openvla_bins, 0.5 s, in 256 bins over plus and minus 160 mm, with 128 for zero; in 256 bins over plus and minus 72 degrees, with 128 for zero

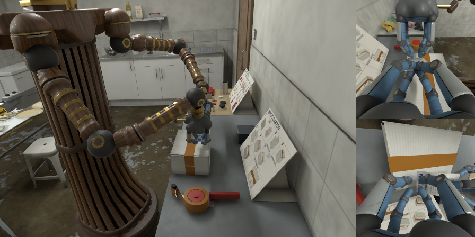R 108 102 1139, 13 67 73, 78 -53 35, 29, tips 0 -25 179, 25 0 179, 0 24 179, -24 0 179. L 121 29 1213, -10 78 -62, -79 -44 -43, 0, tips 0 10 177, 10 1 177, 0 -10 177, -10 0 177. Base. Camera 1544, -7 -90 -43

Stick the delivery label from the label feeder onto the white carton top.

128 128 128 128 128 128 39 128 128 128 128 128 128 128 128 128 128 128 128 133 153 154 140 128 126 0 128 127 128 128 128 128 128 128 128 128 128 128 128 128 128
